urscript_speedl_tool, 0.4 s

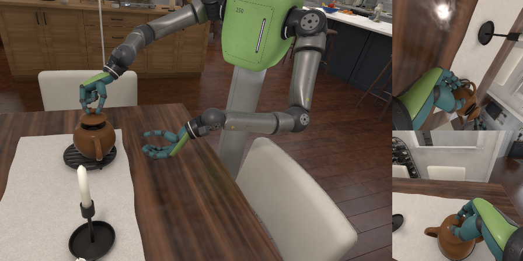R -292 454 762, 11 81 -58, -98 0 -19, 7, tips 15 31 124, 16 60 125, 6 45 63, -10 43 56, -22 42 51. L -98 500 677, -100 -3 7, 5 -94 33, 33, tips 15 -23 124, 21 -71 125, 4 -71 125, -13 -71 121, -27 -73 109. Camera 640, 6 54 84, 99 -12 0

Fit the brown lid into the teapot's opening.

speedl(in_tool([-0.019, 0.005, 0.034, 0.00, 0.00, 0.00]), a=5) # right
rq_move(255) # right
set_thumb([0.000, 0.000, 0.000]) # right
set_index([0.000, 0.000, 0.000]) # right
set_middle([0.000, 0.000, 0.000]) # right
set_ring([0.000, 0.000, 0.000]) # right
set_little([0.000, 0.000, 0.000]) # right
speedl(in_tool([0.000, 0.000, 0.000, 0.00, 0.00, 0.00]), a=5) # left
rq_move(168) # left
set_thumb([0.000, 0.000, 0.000]) # left
set_index([0.000, 0.000, 0.000]) # left
set_middle([0.000, 0.000, 0.000]) # left
set_ring([0.000, 0.000, 0.000]) # left
set_little([0.000, 0.000, 0.000]) # left
